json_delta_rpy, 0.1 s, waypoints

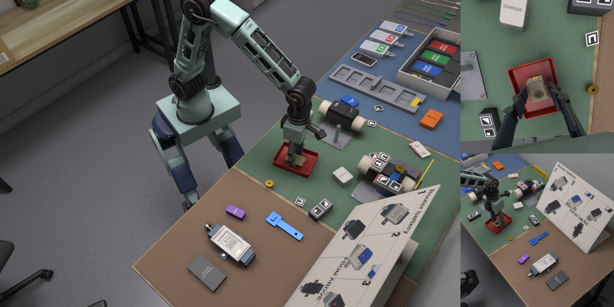R 430 167 30, 1 0 -100, 46 -89 0, 52. Base. Camera 955 -334 954, -56 28 -78, 54 84 -9

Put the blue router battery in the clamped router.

{"arm": {"position": {"x": 0.1, "y": -0.2, "z": 0.2}, "rotation": {"roll": 0.0, "pitch": -0.1, "yaw": -0.3}, "grip": 0.42}, "base": {"forward": 0.5, "left": -0.1, "turn_left": 0.0}}
